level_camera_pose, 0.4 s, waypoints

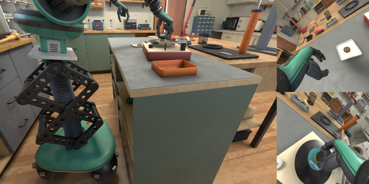R 155 88 897, -1 100 0, 97 1 25, 32, tips 17 22 124, 24 69 125, 5 68 125, -10 41 57, -22 41 52. L -121 9 1250, -1 100 -1, -88 -1 -47, 35, tips 15 -22 124, 24 -72 125, 6 -72 125, -10 -40 66, -21 -39 60. Base. Camera 1057, 1 47 88, 100 -1 0
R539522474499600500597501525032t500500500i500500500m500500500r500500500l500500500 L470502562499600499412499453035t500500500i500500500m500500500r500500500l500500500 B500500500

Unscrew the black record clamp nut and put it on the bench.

R539522474498600500597501524018t497526492i498484496m500486494r499502499l500500499 L469502562500600500412500453035r500501500l501500500
